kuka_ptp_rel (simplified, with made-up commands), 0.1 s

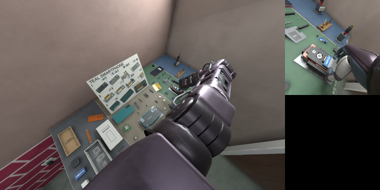R joints 15 81 -77 70 37 -31 132, 232 -632 33, 7 5 -100, 0 -100 -5, 18, tips 14 18 91, 14 60 92, 6 37 57, -8 35 51, -18 34 46. Torso joints 802. Base. Camera 100 -53 708, 40 -38 -84, -69 -72 0

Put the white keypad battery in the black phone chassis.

GRIP(3.0)
